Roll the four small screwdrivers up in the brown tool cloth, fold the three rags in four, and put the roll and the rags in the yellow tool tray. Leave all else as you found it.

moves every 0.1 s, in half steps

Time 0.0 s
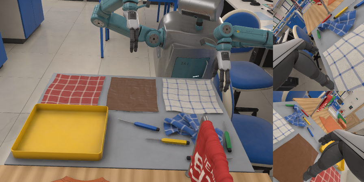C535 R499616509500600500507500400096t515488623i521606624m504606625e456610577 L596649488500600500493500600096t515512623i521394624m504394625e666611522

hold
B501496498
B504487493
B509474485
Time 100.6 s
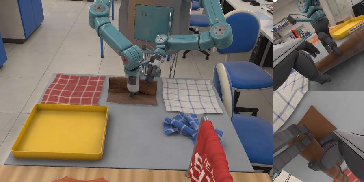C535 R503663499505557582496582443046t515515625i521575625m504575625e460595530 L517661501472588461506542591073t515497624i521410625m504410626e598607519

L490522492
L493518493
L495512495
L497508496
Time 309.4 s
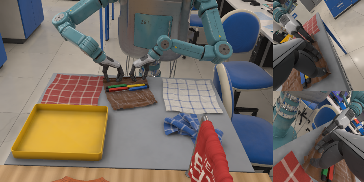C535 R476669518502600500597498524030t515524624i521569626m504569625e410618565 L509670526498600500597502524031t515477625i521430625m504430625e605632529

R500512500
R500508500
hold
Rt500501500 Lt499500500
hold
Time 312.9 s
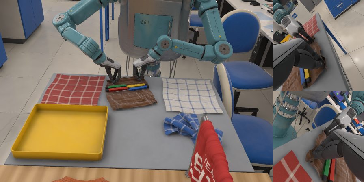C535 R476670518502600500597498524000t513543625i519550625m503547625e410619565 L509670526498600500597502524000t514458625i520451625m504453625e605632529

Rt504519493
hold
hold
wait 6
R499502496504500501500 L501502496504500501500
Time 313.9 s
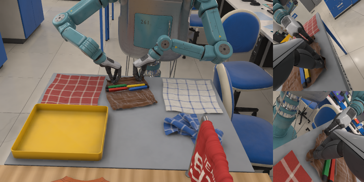C535 R476670518502600500597498524000t512543625i518550625m503547625e410619565 L509670526497600500597502524000t513458625i520451625m504453625e605632529

R501496494511500502500 L501498494509500502500
R502490491515500503500e513492471 L500490492513500504500
R502484491517498505500 L500484492517500505500
R504484487522498506500 L502484489521500504500
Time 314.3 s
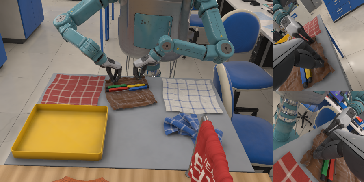C535 R476668516499599512597498525000t513543625i518550625m503547625e412618559 L509668525495599511597502524000t514457625i520450625m504453625e606631528

R505484485526500507500 L504486487525500505500
R505486483526500507500 L505486483525500505500
R504486481526500507500 L504486481526500507500
R504488481526500507500t503500499i503500500m501504500 L504488481526500507500
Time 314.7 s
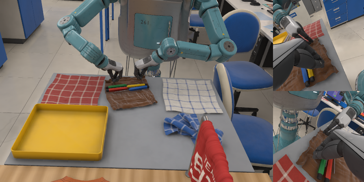C535 R477665513494595531597498524000t513543625i518550625m503547625e420617550 L510665522490595529597502525000t514457625i520450625m504453625e608628526

R504492479526500507500 L506490478528500507500t502500499i501499500m500496500
R506492477526500507500 L506492477528500507500
R506492477525500505500t501503499i500498499m500501500 L506494477526500507500t501499499i501501500m500497500
R506496477525500505500t501505499i500497499m500499500 L506496477525500505500t501492497i500505498m500501499
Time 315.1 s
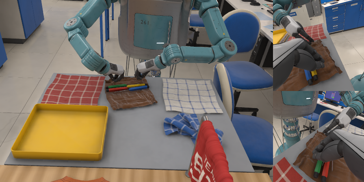C535 R478663509491588547597498524000t514542625i521551626m504550625e430615541 L511663518486588545597502525000t514458625i521448626m504450625e608628526

R506500477523500506500 L506498477523500506500t501495499i500504499m500501500
R505502475520500506500t501504498 L506502477521500504500
R506504478518500507500t501502498i500498499m500500499 L506504478519500504500t501496499i500502499
R504504481515500505500t501502499 L505504483515498503500t501498499i500501499
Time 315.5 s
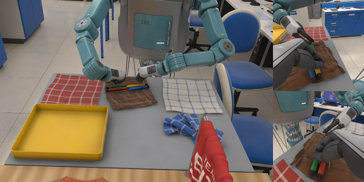C535 R479663505487578561597498523000t514542624i522551625m504550625e444613533 L512663513482578560597502526000t514458625i521450626m504450625e605628525

R503504485511500504500t501504499i499498499m500499499 L504504487511500502500
R504502489507500503500t501505499i499497499 L502502489507500503500t501498499i500499500m500499500
R503502493504500501500 L500502492504500501500m500499500
Ri500497499 Lm500499500
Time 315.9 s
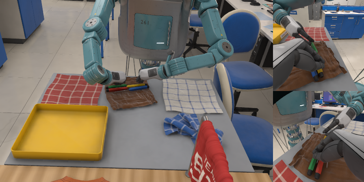C535 R480663503486574565597498523000t514542624i521551626m504550625e455611529 L512663511482575564597502526000t514460625i521451625m504450625e604629525

Lt501496499i500499500m500501500
L500500500m500501500
Ri500498499
Lt501497499i501498500
hold
hold
hold
hold
hold
hold
hold
hold
hold
Rt501503499
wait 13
Li500497501
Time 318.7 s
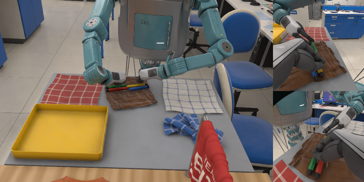C535 R480663503486574565597498523000t514542624i522551625m504550625e455610529 L512663511482575564597502526000t514460625i522451625m504450625e604629525

hold
Li500498500
Lt501497499
hold
hold
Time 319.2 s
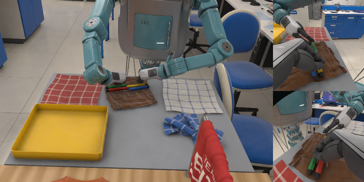C535 R480663503486574565597498523000t514542624i522551625m504550625e455610529 L512663511482575564597502526000t514460625i522451625m504450625e604629525

hold
R496500503494502501500t500501499i499500500m500501500 L497498505496500499500t501499499i501496501m500499500
R494498509488504500500t500492500i501509501m500509501 L494496511487500498500t500507500i502488502m500491501
R490496520481506498500t500481500i501518502m500519501 L492494520481500496500t500517500i502479502m500484501e516488497
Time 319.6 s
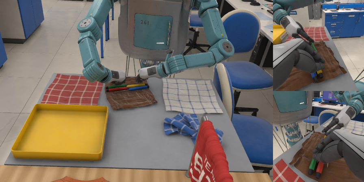C535 R479663504487578561598500522002t514538624i522556626m504555625e448612532 L511663513483579559597502526002t514463624i522447627m504445626e605629525

R488494525475506497500t500478500i500520500m500521500 L490494524477500494500t501520500i500477501m500483500
R489494527471506495500i499514499 L490496524472500493500i499483499m500485499
R489496529468506494500t500493500e413504555 L489498527468500492500t501507499i499492498
R489496529466506494500t501498500 L489498527466500492500t500502500
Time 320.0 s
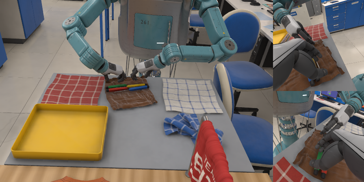C535 R477662508491589545598501517038t514520624i522573626m504573625e428615542 L510663517487589544597502525037t515480624i522427626m504428625e607626524

R491496528466504494500 L491496526466500492500
R495500527466502492500 L493500526466500490500t500499500
R495504525464500491500t500501500i500499500 L493504526464500491500i499501500
R494510523464500491500 L492510524464500491500
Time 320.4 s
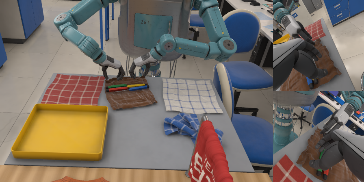C535 R475663513497599517599500515038t515520624i521573625m504573625e415615555 L508663522494599516597502525038t515480624i521427625m504427625e607626524

R494516522468498490500t500501500 L496516521468500492500
R497520515478498492500 L497520515477500494500
R500520508487500496500 L498520509485500497500
R501522504493500497500 L499522504
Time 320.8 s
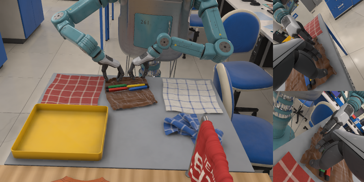C535 R475667516502600502599498516037t515521624i521573625m504573625e409616564 L507667524497600501597502525038t515480624i521427626m504427625e604629525

R498522502496500499500 L500522502496500499500
R498518502 L500518500
R498514502 L500514500
hold
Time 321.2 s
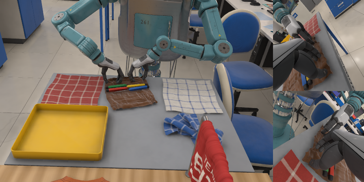C535 R475670516502600500599498516037t515521624i521573625m504573625e409617565 L507670525498600499597502525038t514480624i521427626m504427625e604630527

R500504500
Lt501500501
hold
Rt500502500i500497500m500498500 L500504500t501498501i500503500m500502501
R502504500t500504500i500495500m500496500 L498504498t501495500i500505500m500504500
R506504501i500495500m500496500 L496504499t501494500i500506500m500505500
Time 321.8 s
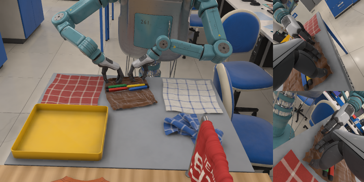C535 R475670516502600500599498516034t515521624i521570626m504571625e409617565 L507670524498600499597502525035t515479625i521430626m504429625e604630526

R508504500t500504500i500495500m500496500 L494506499t500493500i500506500m500505500
R508504500t500504500i500495500m500496500 L493506497t500494500i500506500m500505500
R506504501t500504500i500494500m500496500 L493506497t500494500i500506500m500505500
R506504501t500504500i500494500m500496500 L493506497t500493499i500506500m500505500
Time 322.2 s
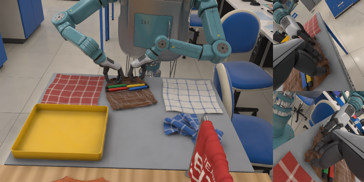C535 R476670516502600500599498516024t515525624i521563626m504566625e409618565 L506670524498600499597502525021t515473625i521438626m504436625e602630526

R508504500t500504500i500494500m500496500 L493506497t500493499i500506500m500505500
R509504502t500505500i500494500m500496500 L493506497t501493500i500506500m500505500
R509504502t500505500i500494500m500495500 L493504497i500506500m500505500
R509504502t500505500i500494500m500495500 L493504497t501495500i500506500m500505500
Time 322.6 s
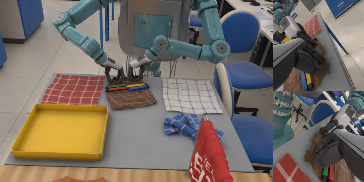C535 R478670516502600500599498516014t515529624i521556626m504560625e410618564 L504670524498600499597502525009t515468625i521445626m504442625e601630526

R508504500t500505500i500494499m500495500 L493506497t500493499i500507499m500505500
R506504501t500506500i500493499m500495500 L494506499t500493499i500507498m500505500
R506506501t500506500m500495500 L496506499t500493500m500505500
Rt500506500i500496499m500495500 Lt500494500m500506500
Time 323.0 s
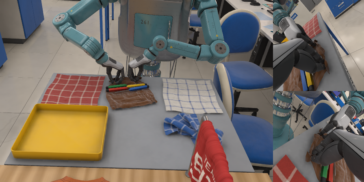C535 R479670516502600500599498516003t515533625i522549625m504554625e410619564 L503670524498600499597502525000t514464625i521451625m504448626e600630526

R502506502t500507500m500495500 L498506498t501492499m500506499
Rt501507499m500495500 Lt501491499
Rt501509499m500495500 L500506498t502490497i499504499m500502499
Rt501509499 Lt502483494i499508497m501504498
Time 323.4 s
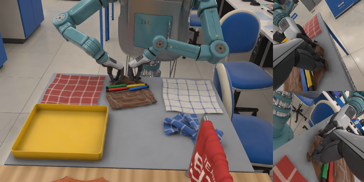C535 R479670517502600500599498516000t514536626i522549625m504549626e410619564 L503670524498600499597502525000t514462626i521450626m504451626e599630526

Rt501508498i499498499m500498499 Lt503478492i498512495m501506497
Rt501514495i498492497m501496497
Rt502519493i498488495m501494496 Lt503479492
R502504500t502520493i498487495m501493497
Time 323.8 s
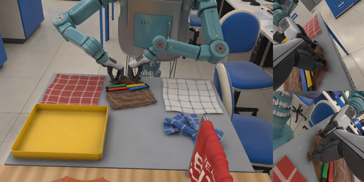C535 R479670517502600500599498516000t514538625i521549625m504548625e410619564 L503670523498600499597502525000t513461625i520450625m504451626e600631526

R502502500502500500500 L502502498502500502500
R502498498504500501500 L501498496504500501500
R499494496506500501500 L501494496506500501500
R501490496506500501500 L501490496506500501500
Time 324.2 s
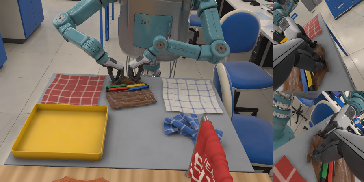C535 R479669516501600503599498516000t513538625i519549625m504548626e411618563 L503670523497600503597502525000t513461625i519450625m504451626e600630525

R502488498506500501500 L503488495507500503500
R502490498506500501500 L501488496507500503500
R501492496506500501500 L501490496506500501500
R499492496504500501500 L500494498
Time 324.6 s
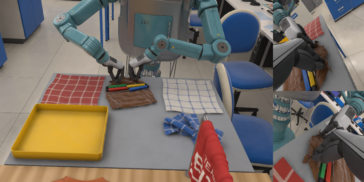C535 R479667516501600508599498516000t513538625i519549625m504548626e412618561 L503667522496600507597502525000t513461625i519450625m504451626e601629524

R500494498502500502500 L500496498502500502500
R500498500502500502500
hold
L502500500
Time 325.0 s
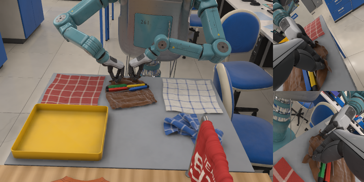C535 R479667516500600509599499516000t513538625i519549625m504548626e413618560 L503667522495600508597503525000t513461625i519450625m504451626e601628524

hold
L500500500
hold
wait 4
R502496498504500501500 L502498498504500501500
